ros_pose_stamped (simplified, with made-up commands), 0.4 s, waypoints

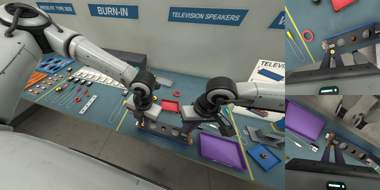R 379 -116 58, 0 0 -100, -33 94 0, 16. L 343 85 58, 0 0 -100, -20 -98 0, 16. Base. Camera 145 24 497, 64 21 -74, 31 -95 0
right_pose: {position: {x: 0.3793, y: -0.1162, z: 0.0581}, orientation: {x: -0.169, y: 0.986, z: 0.002, w: 0.000}}
right_gripper: {position: 0.0164}
left_pose: {position: {x: 0.3429, y: 0.0846, z: 0.0582}, orientation: {x: 0.995, y: -0.100, z: 0.000, w: 0.000}}
left_gripper: {position: 0.0161}
base: {forward: 0.0000, left: 0.0000, turn_left: 0.000}

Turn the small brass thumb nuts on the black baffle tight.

right_pose: {position: {x: 0.3792, y: -0.1162, z: 0.0582}, orientation: {x: 0.226, y: 0.974, z: 0.001, w: 0.001}}
right_gripper: {position: 0.0131}
left_pose: {position: {x: 0.3431, y: 0.0846, z: 0.0583}, orientation: {x: 0.869, y: -0.494, z: 0.000, w: 0.000}}
left_gripper: {position: 0.0130}
base: {forward: 0.0002, left: -0.0002, turn_left: 0.000}
